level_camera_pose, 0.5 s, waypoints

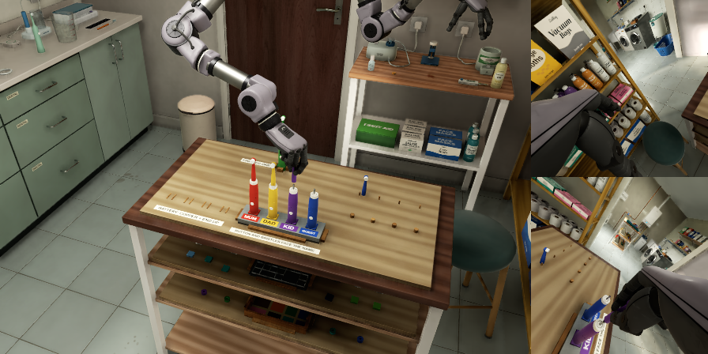R 82 724 1063, 7 99 -9, 86 -10 -50, 1, tips 15 38 124, 21 53 125, 5 55 125, -12 43 56, -28 40 51. L 676 492 1538, 0 100 0, -75 0 66, 96, tips 15 12 123, 26 -105 124, 5 -106 125, -16 -106 122, -40 -102 103. Base. Camera 953, 0 58 82, 100 0 0
R521681516507599491586490450001t500500500i500500500m500500500r500500500l500500500 L669623634500600500425500566096t500500500i500500500m500500500r500500500l500500500 B500500500

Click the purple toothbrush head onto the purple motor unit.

R521683515506600494586492449000t502519492i499490496m500487493r500499501
